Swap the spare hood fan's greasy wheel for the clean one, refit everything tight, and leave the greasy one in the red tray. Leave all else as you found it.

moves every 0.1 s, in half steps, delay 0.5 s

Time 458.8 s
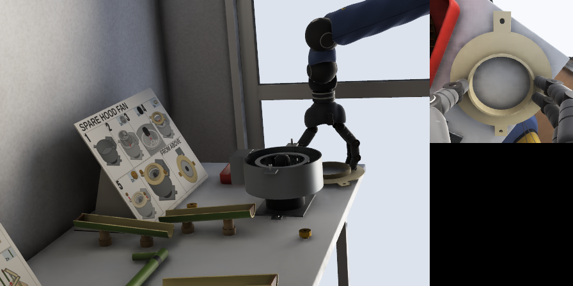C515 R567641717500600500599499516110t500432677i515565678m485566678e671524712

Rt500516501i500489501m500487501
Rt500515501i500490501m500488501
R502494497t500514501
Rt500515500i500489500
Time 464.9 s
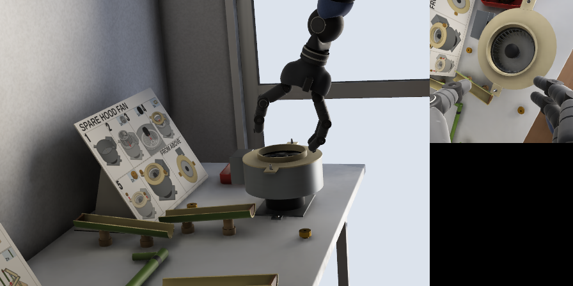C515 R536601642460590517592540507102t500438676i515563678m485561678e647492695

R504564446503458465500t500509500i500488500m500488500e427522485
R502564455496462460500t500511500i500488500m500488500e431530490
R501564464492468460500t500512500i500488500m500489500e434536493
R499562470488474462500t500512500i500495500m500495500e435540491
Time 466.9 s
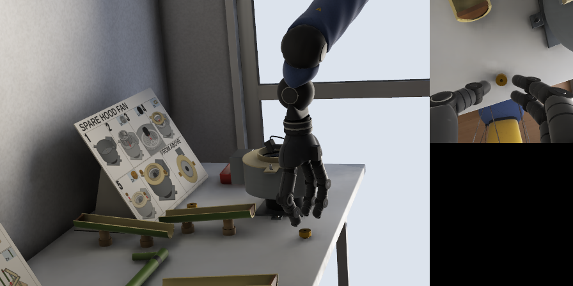C515 R538635613500600500568500573035t500470676i515528678m485528678e605501683

R500528497500506500500t500503500i500498500m500498500
R498528499t500509497i500493498m500493498
R500524497t500498501i500501501m500501501
R502518497500502500500t500502501i500497501m500498501
R501510498t500501502i500498501m500498501
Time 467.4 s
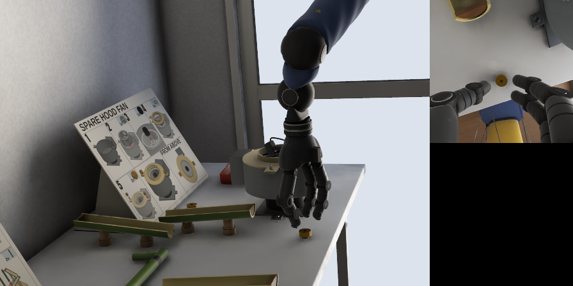C515 R538638613500600500569500572032t500472676i515527678m485527678e604502684

R501506498i500495500m500496500
R500504497502498501500t500505500i500495500m500495500
R501500496502496501500i500495500m500495500
R502498497500494500500t500503499i500499499m500499499
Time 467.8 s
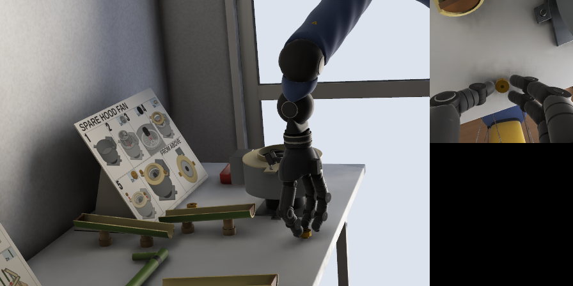C515 R538643613501600500571500571026t500476676i515524678m485524678e602506684

R501498498500494500500t500508497i500494498m500494498
R501496498t500514494i500490496m500490496
R501490498t500516493i500488495m500487495e506492499
R501484498t500515493m500487495
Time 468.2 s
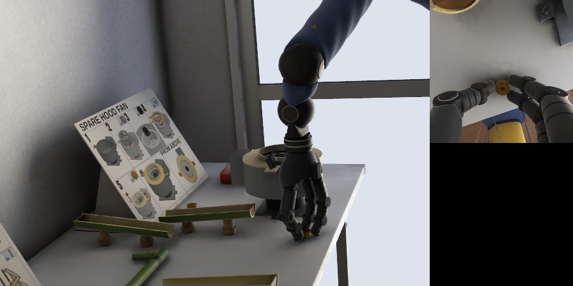C515 R538645613500600500570500572017t500480677i515519678m485520678e601507684

R500480497t500515494i500488496
R500472497
R500470497t500515494m500486495
R502478497
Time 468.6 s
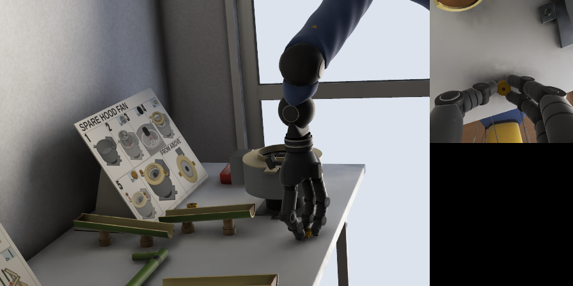C515 R538644613500600500568500573012t500483675i515517677m485518677e602506684

hold
Rt500514494i500489496m500488496
hold
R498494499500498500500t500513495i500490496m500489496
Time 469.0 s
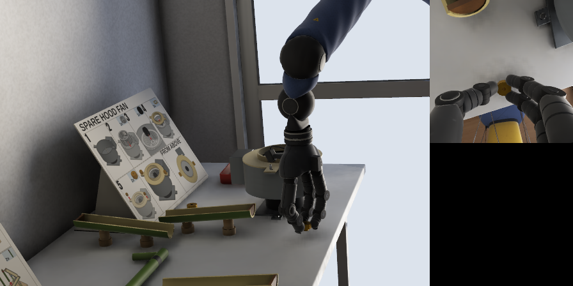C515 R538639613500600500568500573012t500483675i515517677m485518677e604503684

R496470502500488500500
R494442508500472500500t500512495
R490414517500448500500e542448493
R485398528500428500500i500491497e551436487
R480402535500422500500e548442488
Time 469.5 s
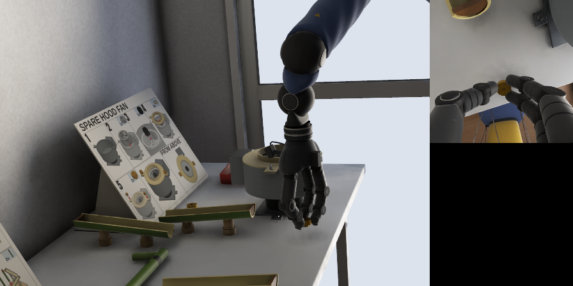C515 R538638613500600500568500574012t500483675i515517677m485518677e604502684

R478412538501420498500e541452487
R472424546501422498500e532460486
R466434559501426498500e526468487
R464446565501434498500e520474489
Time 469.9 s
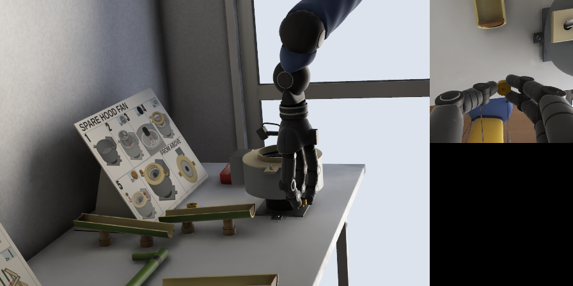C515 R536622617499600500537500593012t500483675i515517677m485518677e613492682

R469466561500450500500e509486494
R474480548502468501500
R485492524
hold
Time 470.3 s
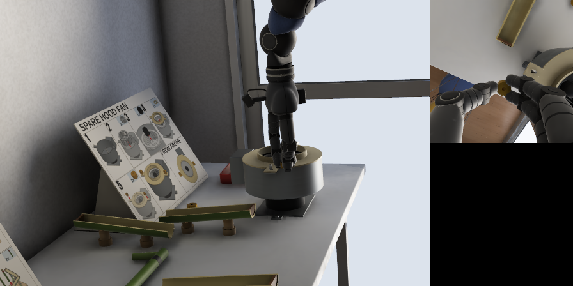C515 R530605628500600500480500598012t500483675i515517677m485518677e621482679

hold
R502496497
hold
hold
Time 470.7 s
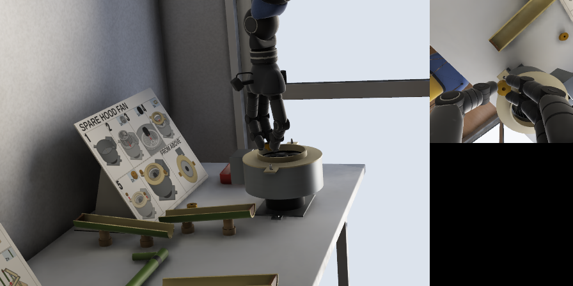C515 R524601639500600499456501590012t500483675i515517677m485518677e622480678

R501506496
R501516496
R501524498
R501528498500498500500
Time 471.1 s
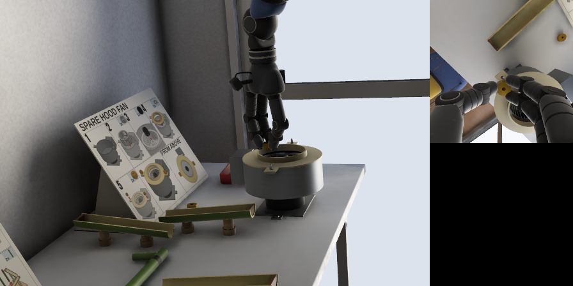C515 R524601639500600500456500590012t500483675i515517677m485518677e622479678

R501528498t500511496
R502528497500500500500
R501522496
R500516497
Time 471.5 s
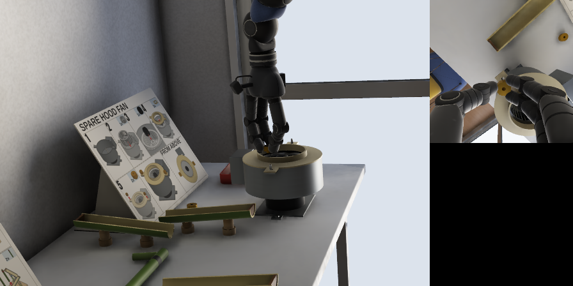C515 R524604639500600500456500590012t500483675i515517677m485518677e621481679

R501510496i500492497m500490497
R502506497m500491497
R501502496t500511496
hold
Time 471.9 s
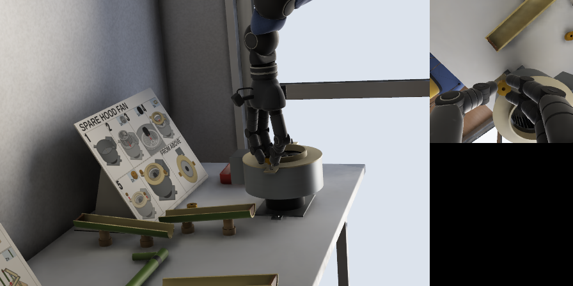C515 R524611639500600500456500590012t500483676i515517677m485518677e619485680

hold
R500500497500540500500e498510506
R500498500500582500500
R499498502500600500500
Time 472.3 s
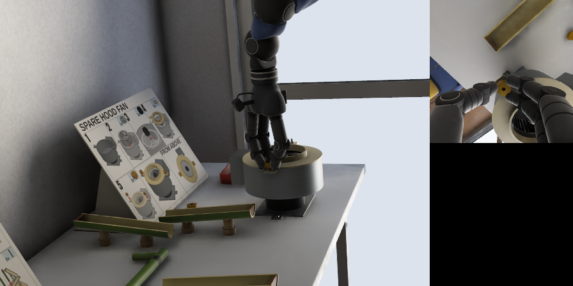C515 R524612639500600500456500590012t500483676i515517677m485518677e618486681

R499498502500602500500e496526517
R500498500500602500500t500510496i500494498m500492497
R500498500500600500500
R500500500500600500500e495526514
R500498500502600501500
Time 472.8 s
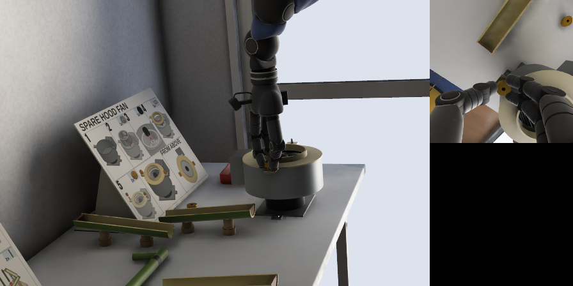C515 R524612639500600500492500600012t500482676i515516677m485518677e618489683

R500498500503602500500
R500500500500600500500e494524513
R500498500500600500500
R503498500500600500500
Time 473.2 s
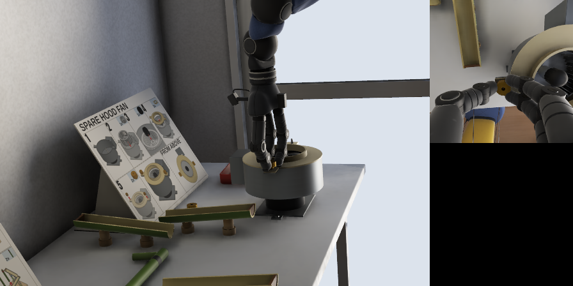C515 R523612639500600499562501579012t500482676i515516677m485517677e618493686

R503498500500600500500e499524512
R503498500500598500500
R503498500500598500500
R503498500500598500500t500511495e496520509
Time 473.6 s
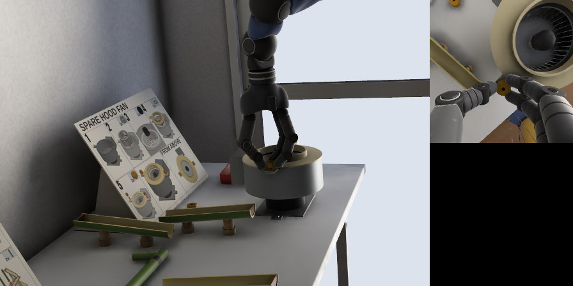C515 R523612640500600500599500516012t500482676i515516677m485518677e617497688

R501498498501596498500
R502498497501594498500
R502498497502596501500t500512495i500493497m500491497e500520510
R502498497502594501500t500513495i500492497m500490497
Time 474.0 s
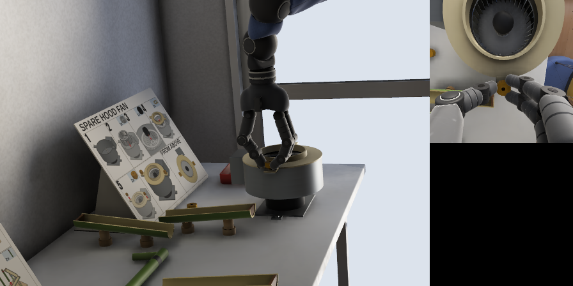C515 R523612640500600500583500445012t500482676i515516677m485518677e618502691

R502498497500592500500t500513495i500491497e500516507
R502498497500588500500t500514494m500489496e503496500
R502498497500588500500e503482492
R501498496500588500500t500513495
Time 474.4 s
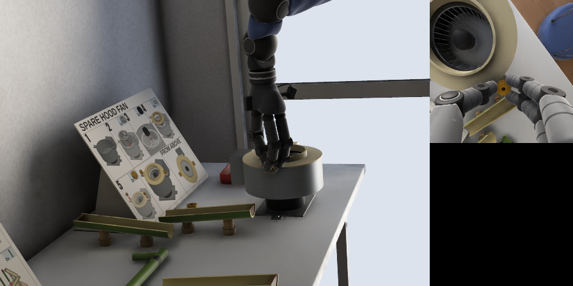C515 R524612641500600500527500404012t500482676i515516677m485518677e617505692

R501498496502588501500e499510504
R501498496502592501500
R501498496500594500500
R500498497500568500500t500513495i500492497m500491497e498508503
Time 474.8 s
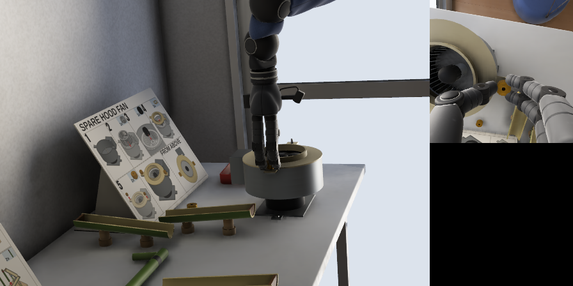C515 R524612641500600500460500408012t500483676i515516677m485518677e618504692

R500498497500534500500t500512495i500493497m500492497e499490494
R500498497500512500500t500505498i500497499m500496499e501482491
R500498497500504500500t500499500i500501500m500501500e503482492
R500498500500476500500t500498500i500502500m500502500e503470485
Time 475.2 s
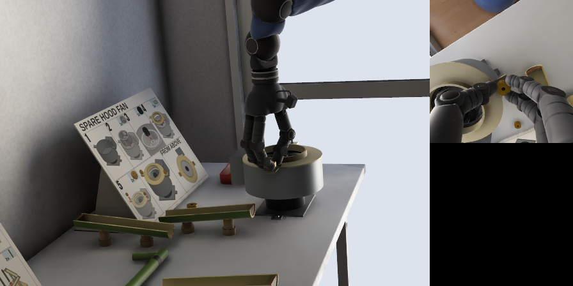C515 R525612640500600500412500453012t500482676i515516677m485517677e617507693

R500498500500440500500t500497500i500503500m500503500
R500496500500420500500t500497500i500504500m500504500e503480490
R500498500500410500500t500493500i500507500m500507500
R500496500500406500500i500508501m500507501e503482490
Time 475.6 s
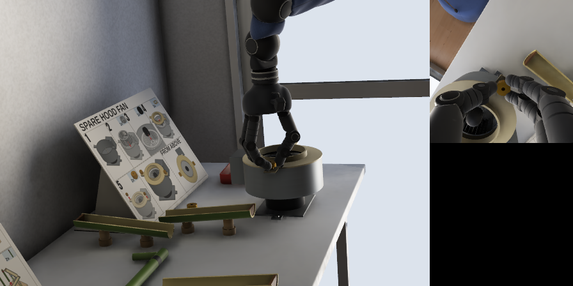C515 R525612640500600500403500477013t500481676i515516677m485517677e618503692

R498496499500404500500m500504501
R500496497500404500500i500503501m500502501e500484490
R500496497500404500500
R498496496500406500500e500498500
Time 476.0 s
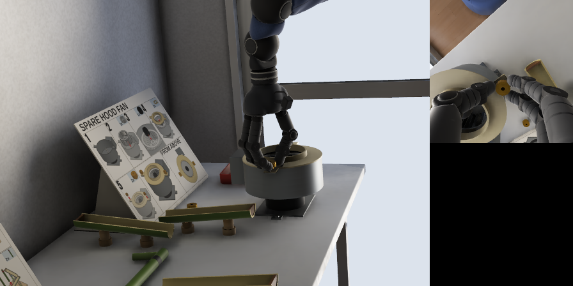C515 R524612640501600500422500437020t500478676i515520677m485521677e618498689

R498498499500410500500
R498498499500412500500
R498498496500408500500e500484490
R499498494500404500500
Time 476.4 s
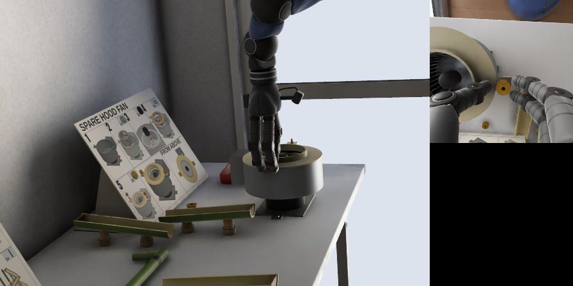C515 R524612641501600500483500402032t500472676i515527678m485526678e618494686

R499496494500402500500
R499496494499402502500e501482488
R501496496499400502500
R501496496500400500500
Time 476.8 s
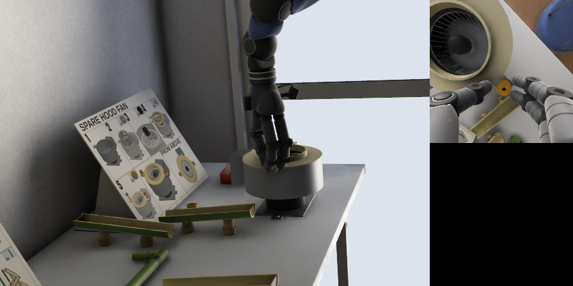C515 R524612641501600500549500413032t500472676i515527678m485526678e618492685

R501496496500400500500e497480483
R501498496500400500500
R502496494500400500500e500480483
R502496494500400500500
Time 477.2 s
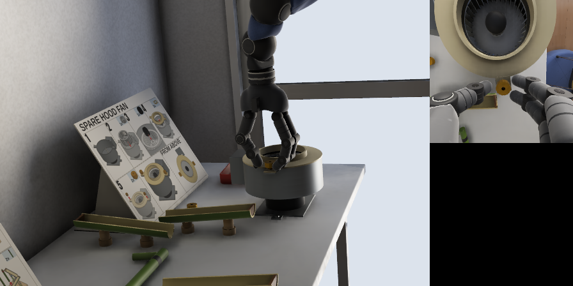C515 R523612640500600500595500468032t500472676i515527678m485526678e618487681

R502496497500400500500e501478481
R502496497499400502500
R504496498500400500500
R504498498500400500500t500501500i500498500m500498500e499478480
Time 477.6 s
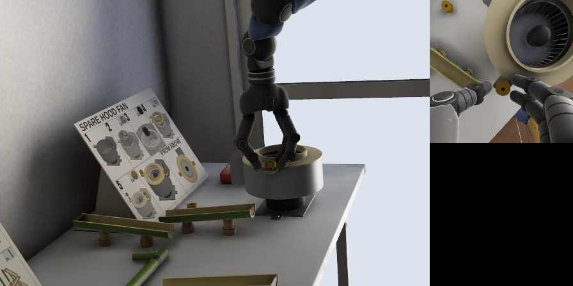C515 R523612640501600500591499541032t500472676i515527678m485526678e617482677

R502498497500402500500t500509500i500494500m500495500
R503496495500402500500m500495500
R504496498500416500500t500504500i500494500m500495500e500484483
R503496500500454500500t500503500i500494500m500495500
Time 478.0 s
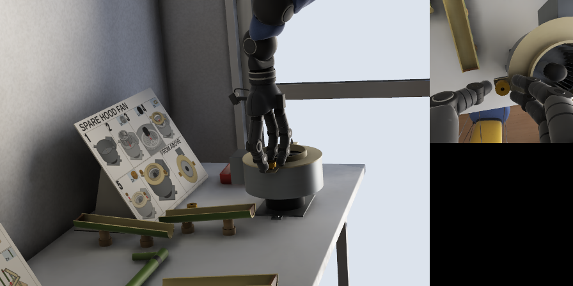C515 R524612639500600500539500592032t500472676i515527678m485526678e618477673

R501498498500486500500t500501500i500499500m500499500
Rt500507498i500496498m500496498
Rt500512495i500493497m500493497
R500498497500516500500t500509497i500495498m500495498e498524523
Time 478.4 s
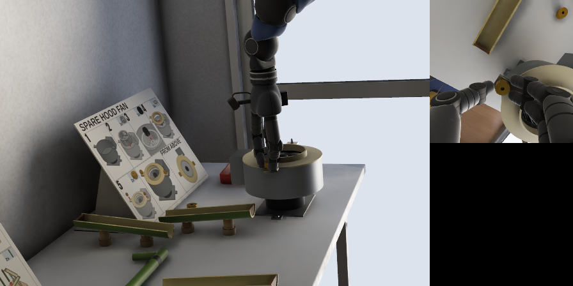C515 R524612639500600500467500594020t500479676i515522678m485522678e618472668

R500498497500554500500t500510496i500495498m500495498e500568566
R498498499500586500500t500512495i500493497m500494498e499576570
R498498499500598500500t500513494i500491496m500492497
R497496498503602500500t500516493i500491496m500492497
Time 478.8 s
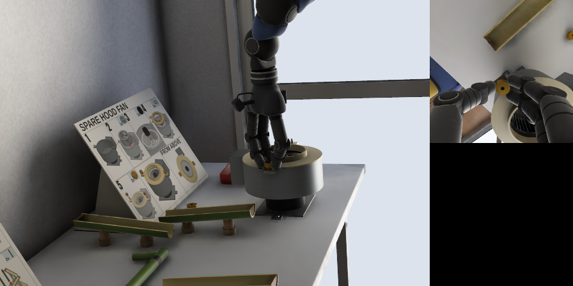C515 R524612639500600500456500590016t500480677i515518678m485518677e618471667

R498496499503602500500t500517493i500490497m500491497
R497496500502602501500i500490496e499526519
R499496502500602500500t500517493i500489496m500490497
R499496502500600500500
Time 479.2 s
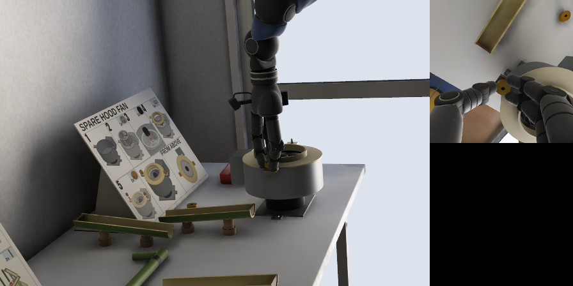C515 R524612639500600499498501600013t500481676i515517677m485516676e618483678

R499496502502602501500e498524516
R502496501502602501500
R502496501500600500500e497524515
R502496501500598500500
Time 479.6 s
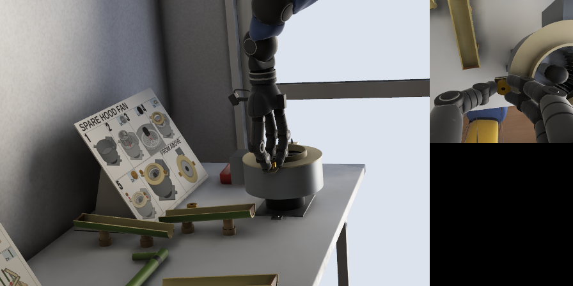C515 R523612639500600500566500575012t500482675i515517677m485517676e618488682

R502496501501596498500t500516493e497512508
R502496501501592498500e499504502
R503496500502592501500t500515494i500490496m500490496
R504496501502596501500e501520513
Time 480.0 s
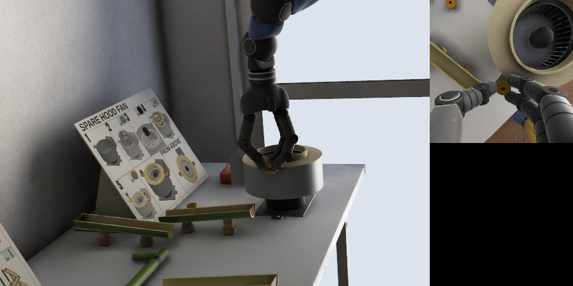C515 R523612640500600500599500511012t500482676i515517677m485516677e618493685

R504496501500598500500
R504496498501596498500e497520510
R504496498501594498500
R504496498502594501500t500514495i500490497m500491497e499518509
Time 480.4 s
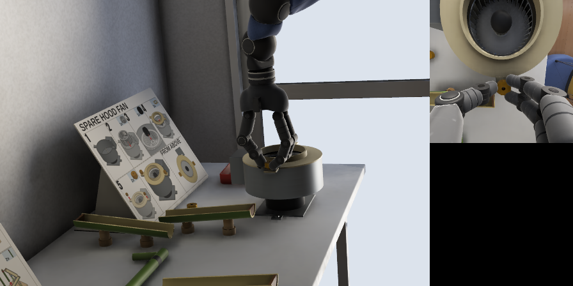C515 R523612640500600500583499444012t500483676i515517677m485517677e618495687

R504496498502596501500
R503496495500596500500t500513495
R503498495500596500500t500512495i500490497m500491497e496520509
R503498495500596500500t500511495i500492497m500493497
